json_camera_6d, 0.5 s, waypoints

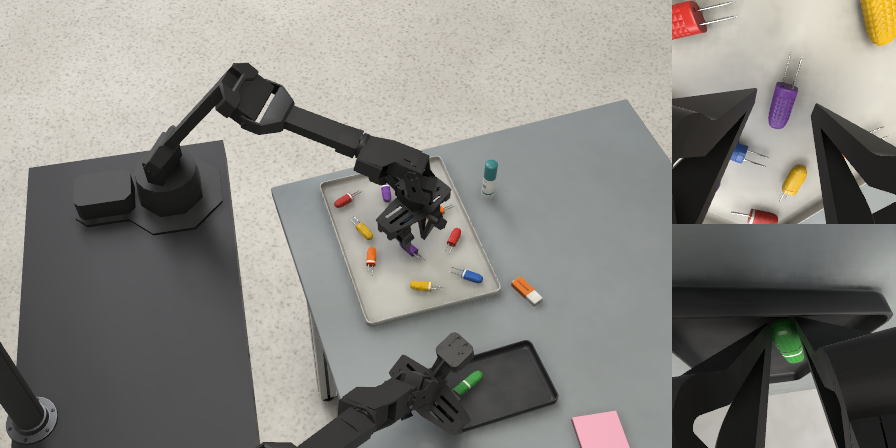R 194 291 1554, 49 17 86, -65 -58 49, 17. L 147 29 1724, 5 61 79, -76 53 -37, 38. Camera 1433, -4 -61 -79
{"right": {"position": [0.194, 0.291, 1.554], "rotation": [-0.578, 0.797, 0.175, -0.652, -0.580, 0.488], "gripper": 0.017}, "left": {"position": [0.147, 0.029, 1.724], "rotation": [0.642, 0.586, -0.494, -0.765, 0.529, -0.367], "gripper": 0.038}}

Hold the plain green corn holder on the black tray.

{"right": {"position": [0.194, 0.292, 1.555], "rotation": [-0.578, 0.797, 0.175, -0.652, -0.580, 0.488], "gripper": 0.012}, "left": {"position": [0.144, 0.032, 1.734], "rotation": [0.642, 0.592, -0.487, -0.766, 0.527, -0.368], "gripper": 0.033}}
